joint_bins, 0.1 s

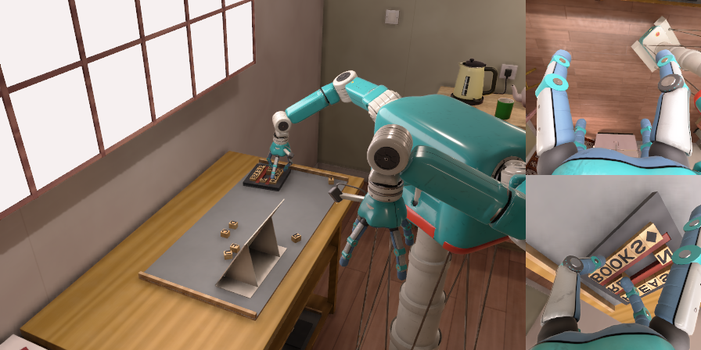R joints -36 83 5 86 84 -58 26, 193 -710 66, 1 -8 -100, 75 -66 7, 33, tips 0 -23 124, 99 0 106, 0 23 123, -98 0 106. L joints 94 68 -59 88 -74 112 -45, 464 318 461, 0 0 -100, 0 -100 0, 126, tips 0 73 123, 73 0 123, 0 -73 123, -73 0 123. Torso joints 529. Base. Camera 941 907 1043, -33 -80 -49, -92 39 -2

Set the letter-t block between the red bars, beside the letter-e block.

106 127 142 142 125 134 126 67 128 128 128 128 128 128 128 128 128 128 128 128 128 128 128 127 128 128 128 255 128 128 128 128 128 128 128 128 128 128 128 128 127 128 128 128
